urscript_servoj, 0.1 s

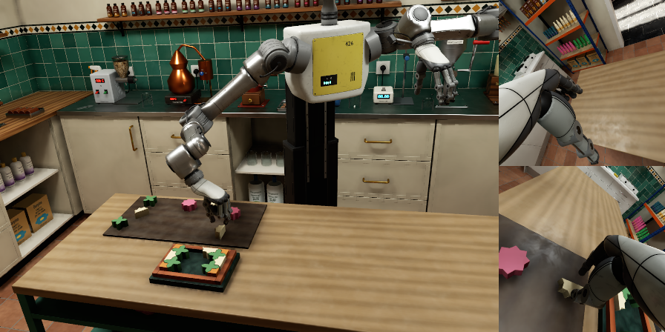R joints -18 52 21 102 85 -75 -56, 383 -592 908, 1 -1 -100, 70 71 0, 16, tips 15 28 134, 17 74 136, 7 47 80, -11 43 71. L joints 89 49 -67 131 64 -97 98, 565 46 1263, 0 0 -100, -100 0 0, 104, tips 9 10 133, 25 -112 135, 6 -113 135, -11 -113 131. Torso joints 856. Base. Camera 1588 -875 1631, -87 29 -40, 34 94 -7
servoj([-0.3134, 0.9095, 0.3737, 1.7768, 1.4887, -1.3052, -0.9825]) # right
rq_move(216) # right
set_thumb([0.015, 0.028, 0.134]) # right
set_index([0.017, 0.074, 0.136]) # right
set_middle([0.007, 0.047, 0.080]) # right
set_ring([-0.011, 0.043, 0.071]) # right
servoj([1.5462, 0.8633, -1.1703, 2.2927, 1.1232, -1.6866, 1.7138]) # left
rq_move(0) # left
set_thumb([0.009, 0.010, 0.133]) # left
set_index([0.025, -0.112, 0.135]) # left
set_middle([0.006, -0.113, 0.135]) # left
set_ring([-0.011, -0.113, 0.131]) # left
set_torso([0.856])
set_base([0.000, 0.000, 0.0000])

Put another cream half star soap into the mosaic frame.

servoj([-0.3050, 0.9189, 0.3549, 1.7469, 1.5367, -1.3450, -1.0853]) # right
set_index([0.016, 0.074, 0.136]) # right
set_base([0.000, 0.000, -0.0001])
